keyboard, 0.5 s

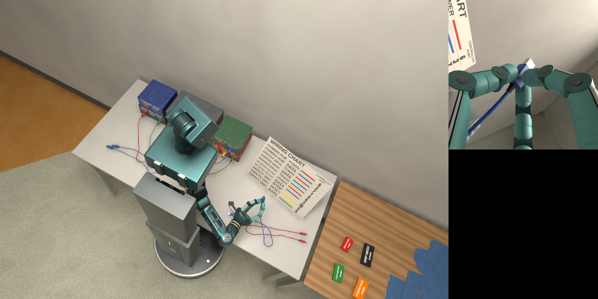R 284 1383 444, 70 -48 53, -5 -77 -63, 10, tips 0 -16 152, 7 4 148, -14 8 152. Base. Camera 2449, 7 88 47, 100 -8 0

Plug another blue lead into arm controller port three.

> a2 r104 s17 i12 e2 j1 x10
